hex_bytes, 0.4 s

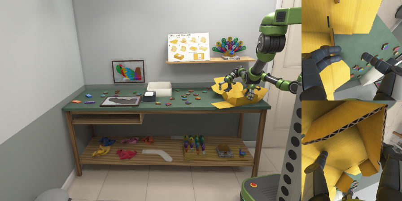R 850 662 1830, -35 90 -27, -3 -30 -95, 124, tips 0 -70 147, 12 70 146, -12 72 147. L 637 594 1875, -41 91 4, -86 -37 -36, 45, tips 0 32 130, 12 -30 131, -12 -30 131. Base. Camera 703, -1 33 94, 100 4 0

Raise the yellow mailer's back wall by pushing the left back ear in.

80080A7FD80080080001E8007D77F180080080080081E7F96747BF89583779C7F8A5E800800800800800800800800800800800800
